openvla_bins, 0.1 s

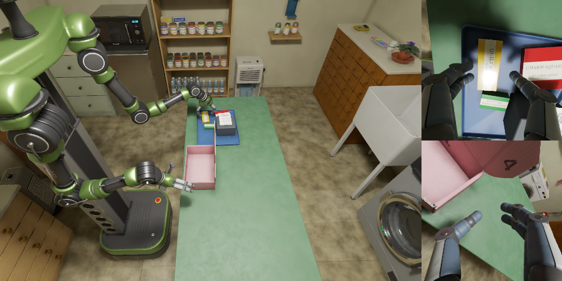R -104 219 1006, 82 38 42, 49 -11 -87, 32, tips 0 -25 145, 12 24 147, -12 24 146. L -32 -187 1479, 0 56 83, 100 -8 5, 63, tips 0 41 146, 12 -40 147, -12 -39 147. Base. Camera 1870, -1 -67 -74

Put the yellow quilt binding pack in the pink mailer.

128 128 128 128 128 128 64 128 128 128 128 128 128 128 128 128 127 129 130 128 128 128 128 128 128 128 128 128 128 128 128 128 128 128 128
